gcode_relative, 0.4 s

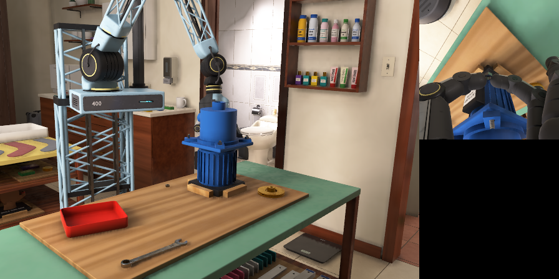R 498 292 942, 17 -4 -98, 57 82 6, 5, tips 0 -17 158, 30 101 174, 0 12 161, -30 95 176. Base. Camera 1687 -441 1240, -84 50 -21, 51 86 2

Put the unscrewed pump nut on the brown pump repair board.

G91 G1 X-3.0 Y12.3 Z-72.6 A2.4 B-1.3 C-5.8 S0.0
M100 (index) 0.0 -0.9 0.2
M100 (middle) 0.0 1.1 0.1
M100 (ring) 0.0 1.4 -0.4
